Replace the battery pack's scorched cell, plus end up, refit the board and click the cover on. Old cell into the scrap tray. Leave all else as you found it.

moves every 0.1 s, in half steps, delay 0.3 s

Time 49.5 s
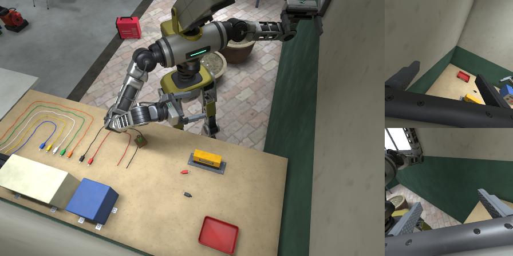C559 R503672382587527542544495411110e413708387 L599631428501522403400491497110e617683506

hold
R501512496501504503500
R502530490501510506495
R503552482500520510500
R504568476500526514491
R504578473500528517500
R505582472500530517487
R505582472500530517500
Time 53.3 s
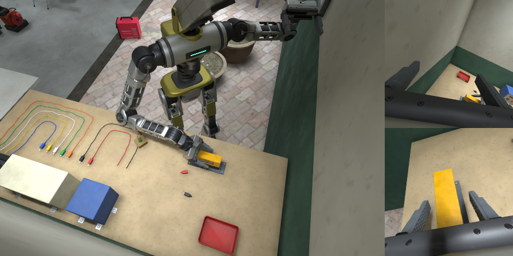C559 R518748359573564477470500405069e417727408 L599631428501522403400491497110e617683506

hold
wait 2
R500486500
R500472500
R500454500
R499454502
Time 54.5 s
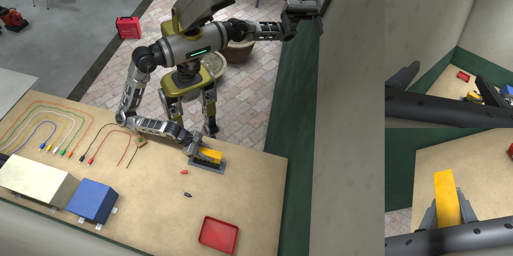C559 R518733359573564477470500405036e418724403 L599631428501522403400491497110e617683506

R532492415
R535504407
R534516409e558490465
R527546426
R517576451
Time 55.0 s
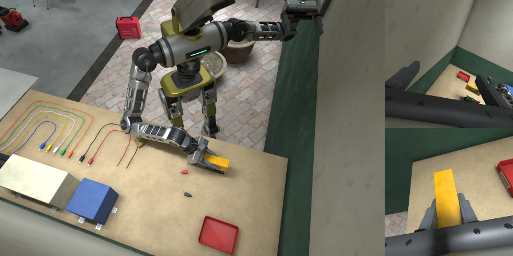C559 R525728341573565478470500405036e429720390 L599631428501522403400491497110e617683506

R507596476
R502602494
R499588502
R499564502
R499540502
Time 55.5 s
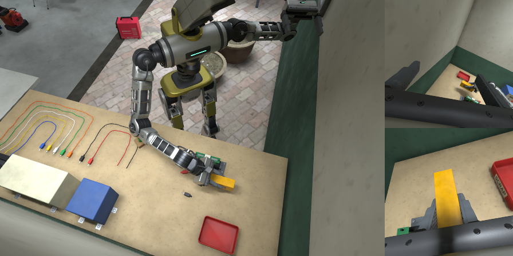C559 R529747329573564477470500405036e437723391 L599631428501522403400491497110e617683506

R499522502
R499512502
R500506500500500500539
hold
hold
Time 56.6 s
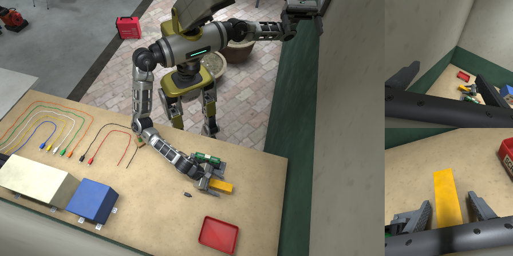C559 R529758329573564477470500405075e438725393 L599631428501522403400491497110e617683506

R490406508500500500493e486484485
R478408528e472490495
R464426555500500500483e453496509
R452458576e435502530
R446484592502498501489e427504549
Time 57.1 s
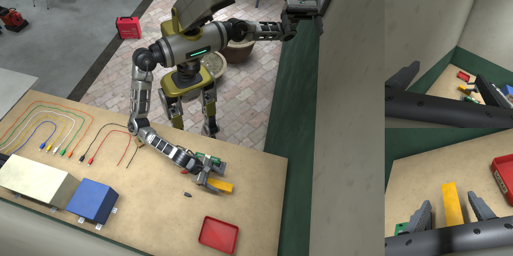C559 R526739332573564477470500405068e433722391 L599631428501522403400491497110e617683506

R446498596e423504559
R448502593500500500495
R460502575
R473502549
R488502524
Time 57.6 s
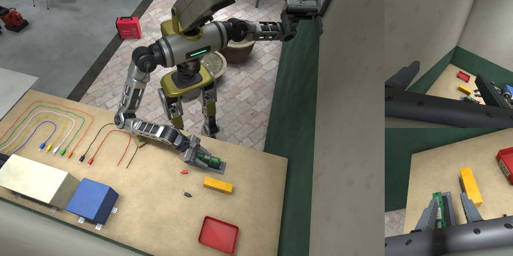C559 R512733355573565476470500405040e414722403 L599631428501522403400491497110e617683506

R497502508
hold
hold
R507510497
R517522493
R528534491
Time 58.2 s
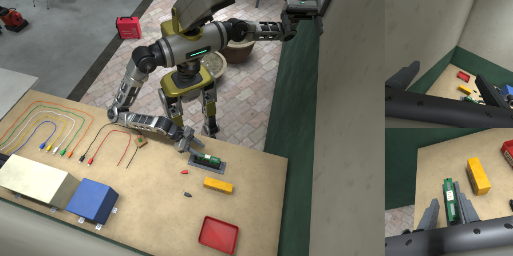C559 R508733362573565477470500405040e408721408 L599631428501522403400491497110e617683506

R534540490501500498500
R527532492
R516518494
R507508497
R503504499
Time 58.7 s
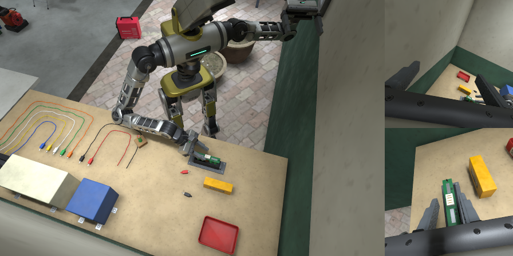C559 R515740360573564477470501405040e415725408 L599631428501522403400491497110e617683506

hold
R500502500
R500502500500500500460
R500500500
hold
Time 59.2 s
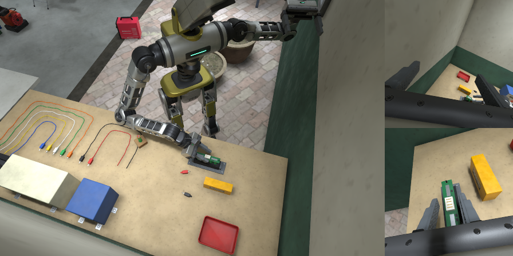C559 R516742360573564477470500405040e416726408 L599631428501522403400491497110e617683506

hold
hold
hold
hold
hold
hold
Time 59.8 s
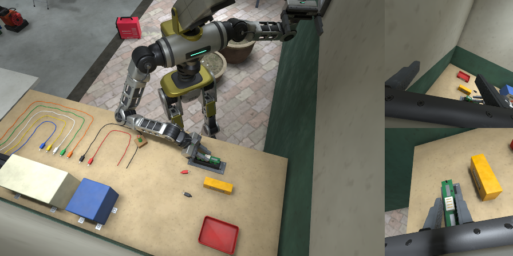C559 R516742360573564477470501405015e416726408 L599631428501522403400491497110e617683506

hold
R500488500
R501472503
R499462519
R499462540
R498478569
R497498588
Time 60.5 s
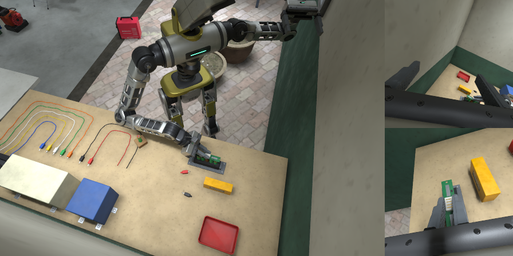C559 R516737361573564477470500405015e416725407 L599631428501522403400491497110e617683506

R496524590
R498550577
R499576548
R499592519
R499588504
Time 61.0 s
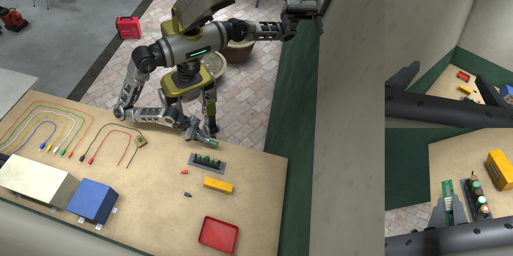C559 R515740382573564477469500405015e411728420 L599631428501522403400491497110e617683506

R499572502
R500546500
R500524500
R498510499
R498506499500500500525
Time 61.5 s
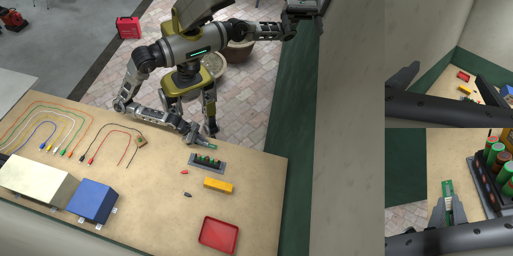C559 R515760385573564477470500405015e409728428 L599631428501522403400491497110e617683506

R500502500
hold
hold
hold
hold
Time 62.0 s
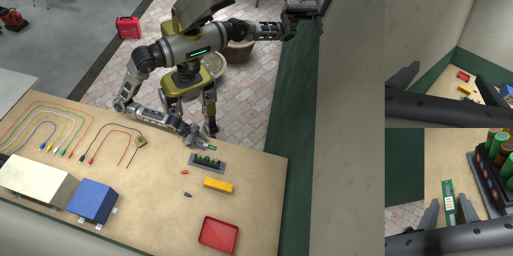C559 R515762385573564477470500405040e409728428 L599631428501522403400491497110e617683506

R497482501
R497458501
R494428501
R492406497
R485406475501500503500
R481422450503500507500
R478454424503500509500
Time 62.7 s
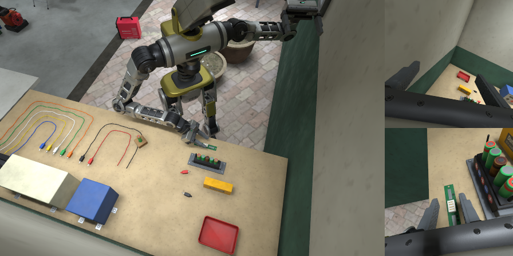C559 R514750385573564477470500405040e409727425 L599631428501522403400491497110e617683506

R476484408503500509500
R479498422503500507500
R485500448501500506500
R494500474
R498500492
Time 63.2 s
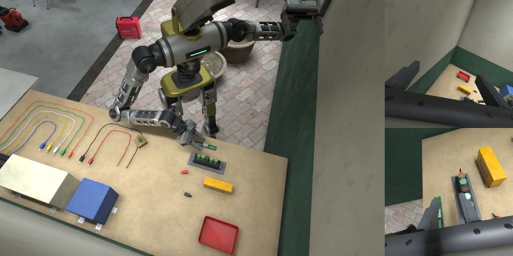C559 R509736367569569478470501405040e409722407 L599631428501522403400491497110e617683506

hold
hold
R509512497
R521524495
R533536491
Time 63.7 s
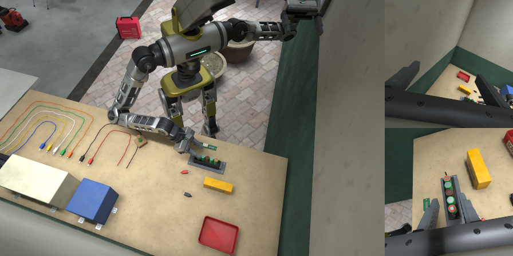C559 R507736362567571479470500405040e409721406 L599631428501522403400491497110e617683506

R538544487
R531536490
R518522495
R508510498
R504504498
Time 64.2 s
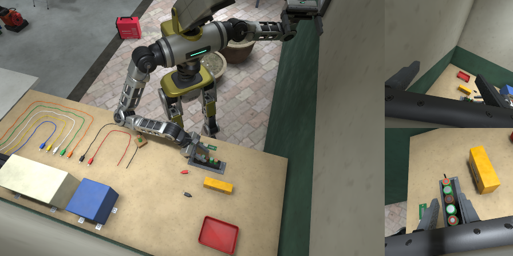C559 R515745360567571479470500405040e417725405 L599631428501522403400491497110e617683506

hold
hold
R500500500500500500460
hold
hold
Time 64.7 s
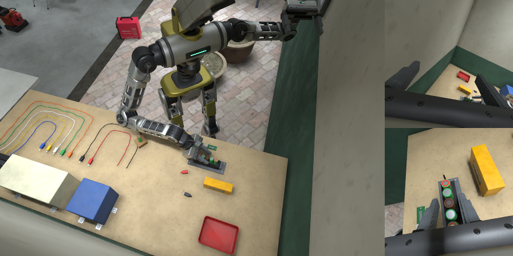C559 R516746359567571479470500405040e418726405 L599631428501522403400491497110e617683506

hold
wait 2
R500490500
R500476500
R500454500
R499438502
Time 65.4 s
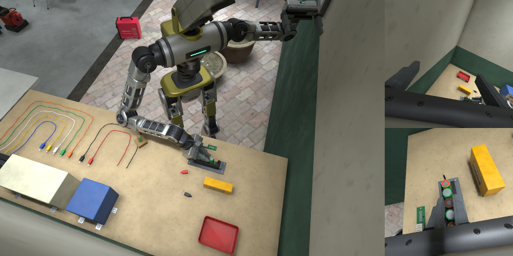C559 R516746359567571479470500405017e418726405 L599631428501522403400491497110e617683506

R500428500
R502426497
R503438482498504499500
R503454461498510496500
R504480435497516493500
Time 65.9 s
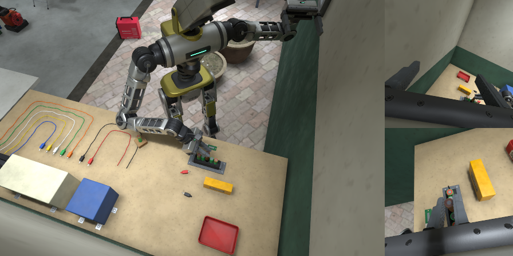C559 R516729359567571478470500405017e420722398 L599631428501522403400491497110e617683506

R506504414496520492500
R507516402493522493500e528508495
R507516398491524492500e533510494
R506518397492526490500e536506491
R504516396494526491500e538502487
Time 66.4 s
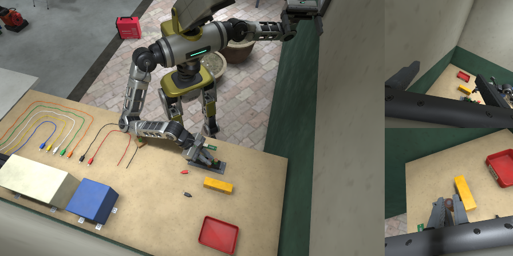C559 R518725341567566466456499410017e426722393 L599631428501522403400491497110e617683506

R504516396493524493500
R506516397491524492500
R506518397491526492500
R504518396494526491500
R503516397494524491500
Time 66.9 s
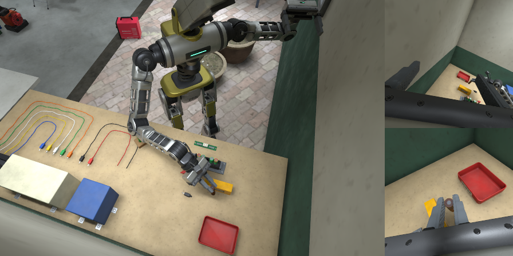C559 R519730312562558448436498423017e437722389 L599631428501522403400491497110e617683506

R503514405493522493500
R503512429495518494500
R502508455495512497500
R500504478
R500500493498502499500
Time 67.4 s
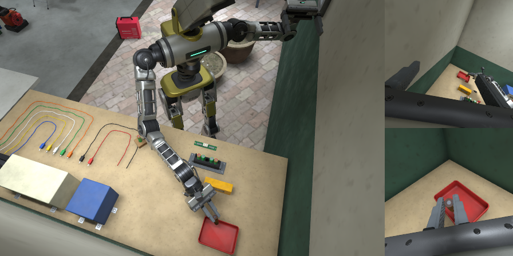C559 R521734287554551433422500438017e450717383 L599631428501522403400491497110e617683506

hold
hold
R505512493
R510528482
R519544469502502501500
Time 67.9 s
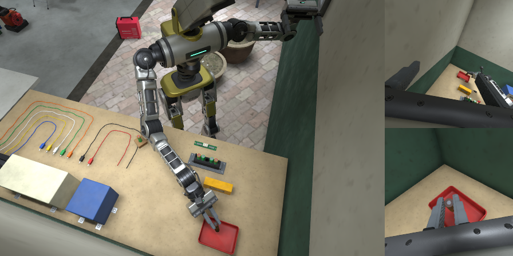C559 R521734284552550431420500440017e452716382 L599631428501522403400491497110e617683506

R525554461
R521548466
R513536477
R499522497503500502500
R487514515508500506500
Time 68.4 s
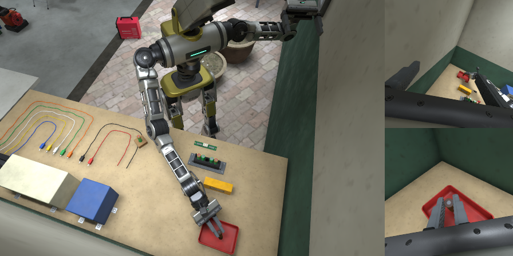C559 R526746277552550431420500440017e463708377 L599631428501522403400491497110e617683506

R477518526513500509500
R476528532515500513500
R477538530517500514500
R480546525520500514500
R486548517518500513500
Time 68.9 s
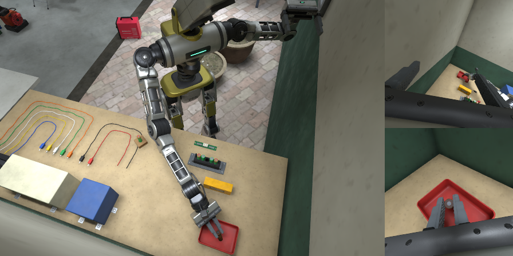C559 R523749280549557434420500440017e460710378 L599630428501522403400491497110e617683506

R493534510512500508520
R495520507508500506500
R499506502503500502500
hold
hold
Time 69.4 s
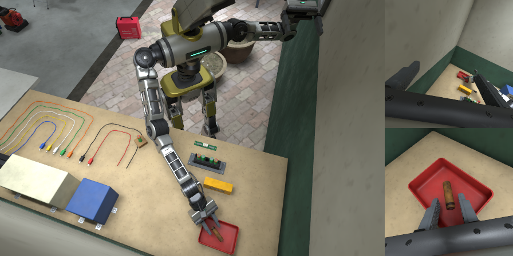C559 R520758284544568442420500440038e460710378 L599631428501522403400491497110e617683506

hold
R499480502
R498458503
R495430504
R493410510e475500497
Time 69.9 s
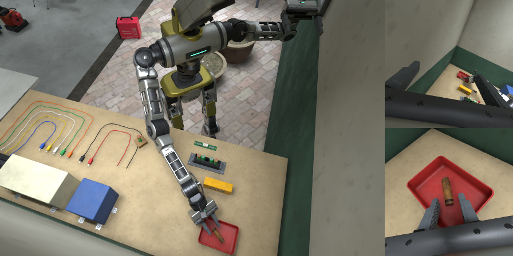C559 R520756284544568442420500440038e459710378 L599631428501522403400491497110e617683506

R479406527500496500500e459508503
R461422546500492500500e437518510
R443454565502488501500e418528523
R434484578502484501500
R430498583502482501500
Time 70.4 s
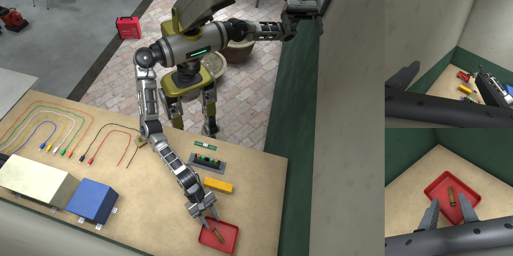C559 R515734290545568443421500438038e449712379 L599631428501522403400491497110e617683506

R430500583502482501500
R429502585502482501500
R429504585501482498500e406502559
R429502585501482498500e408494563
R429502585502482501500e407482564
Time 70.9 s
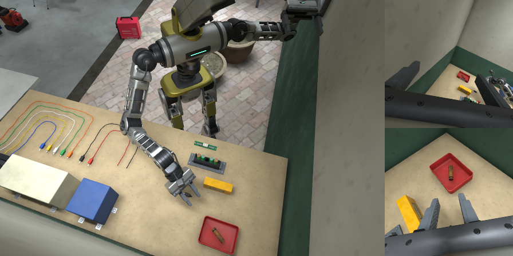C559 R496732312552569450432499427038e422718391 L599631428501522403400491497110e617683506

R429502585502482501500e409472568
R429502585502482501500e416468576
R429500585502484501500e426466582
R429500582502484501500e440472590
R429502582500482500500
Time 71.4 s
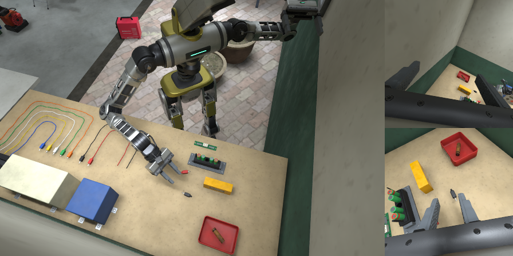C559 R476732335559570460444500417038e397713410 L599631428501522403400491497110e617683506

R429502582500482500500
R429500582502484501500
R432500577502486501500
R445502559500488500500
R462502537500492500500
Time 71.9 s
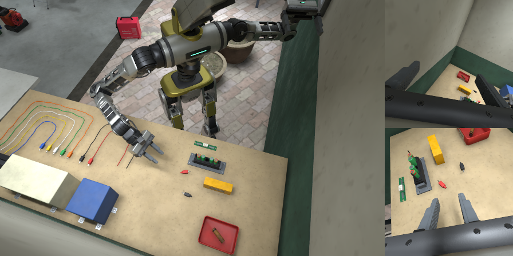C559 R457732358564571470458500409038e387708436 L599631428501522403400491497110e617683506

R480502518
hold
hold
hold
R500500500
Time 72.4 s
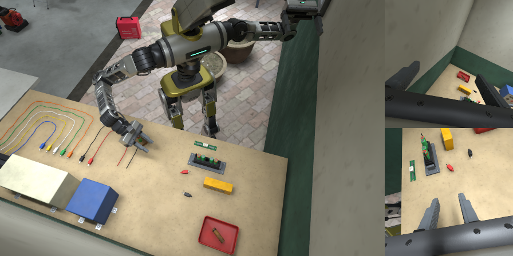C559 R448732368566571474464500407038e387707448 L599631428501522403400491497110e617683506

B499500499
B494500489
B484500471
B474501455
R495500504 L496498502 B469502447
B470502449
B477501459
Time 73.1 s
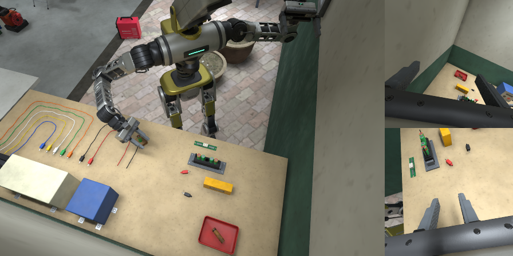C559 R438732377563571469456500410038e383707462 L593631425494522403400491505110e617683502

B488500478
R502500496 L501500498
R504500495 L503502499
hold
hold
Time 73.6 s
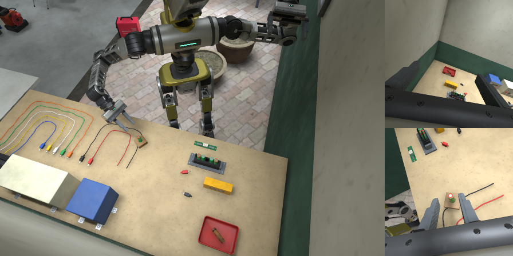C559 R423732395559571461446500416038e379707485 L583630423482522404402491517110e616683497

hold
hold
R501502498
R508516497
R514536493
R523556488
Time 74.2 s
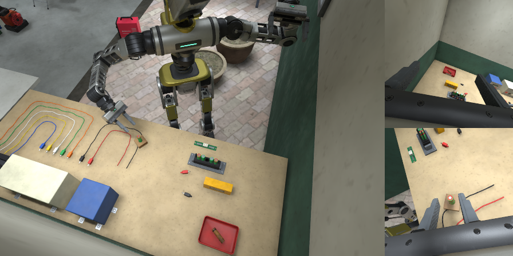C559 R424732394559571462446500416038e379707484 L583631423482522404402491516110e616683496

R527568483
R523554488
R514532493500498500500
R506516496
R503508499500500500500
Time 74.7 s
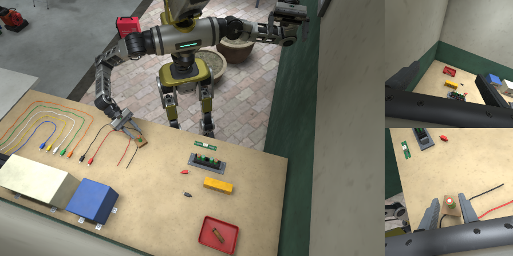C559 R429746391559571462446500416038e381711482 L583631423482522404402491516110e616683496

hold
hold
R500500500500500500462
hold
hold
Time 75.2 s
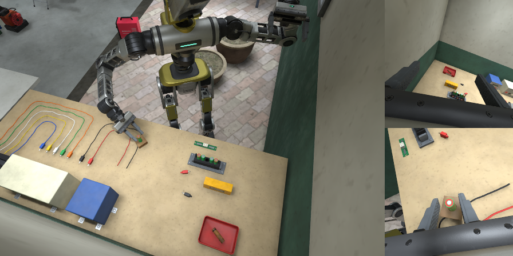C559 R430748390560571462447500415038e382712481 L583631423482522404402491516110e616683496

hold
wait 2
R500482500
R500460500
R500432500
R505410498
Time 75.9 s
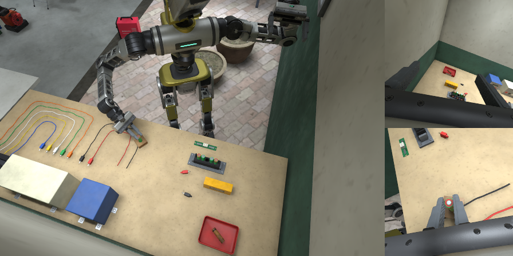C559 R430748390560571462447500415017e381711481 L583631423482522404402491516110e616683496

R524406495500498500500
R548416490500496500500
R576446485501492498500
R595476482501490498500
R598492479498490499500
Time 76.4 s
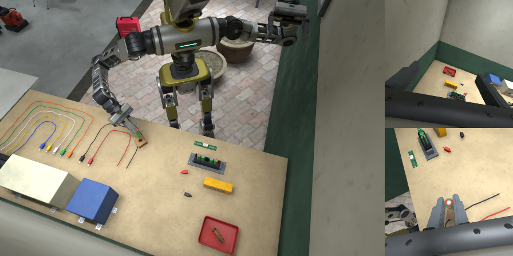C559 R434727389560571463447500415017e376706473 L583631423482522404402491516110e616683496

R598498481498492499500
R590500483500492500500e512494403
R584500482501492498500e541534415
R587500481499492497500e564560423
R598502479499492497500e582562422
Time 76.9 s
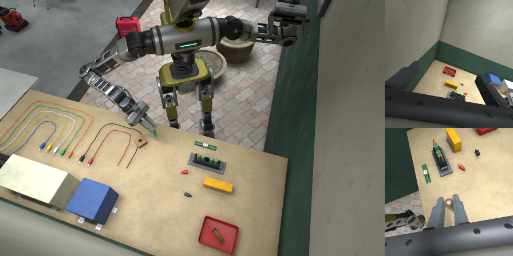C559 R459722385562571468454500411017e373701446 L583631423482522404402491516110e616683496

R605500480500490500500e593554421
R605498478500490500500
R605500480500490500500
R602500481498490499500
R591500481498492499500
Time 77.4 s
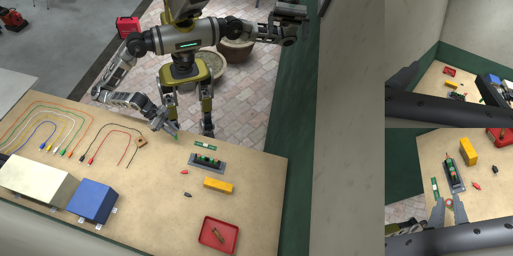C559 R485722379565571473462500407017e395715425 L583631423482522404402491516110e616683496

R567500486500494500500
R541500491
R517498496
hold
R500500500
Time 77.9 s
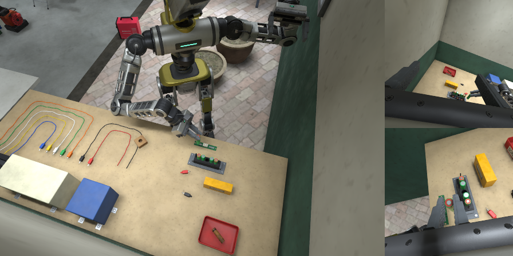C559 R508722374567571478469500405017e415718413 L583631423482522404402491516110e616683496

hold
R502500496
R505502485
R514502467
R525502448499498497500
R528508440
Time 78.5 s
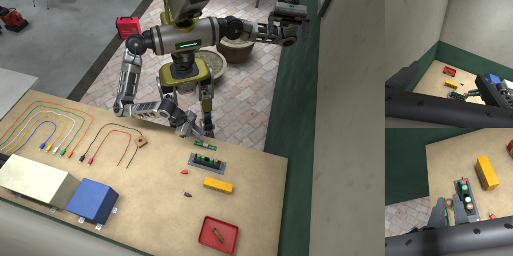C559 R510722374567571478469500405017e416718413 L583631423482522404402491516110e616684496

R522524449
R515540465
R506550485
R501548498
R500540500
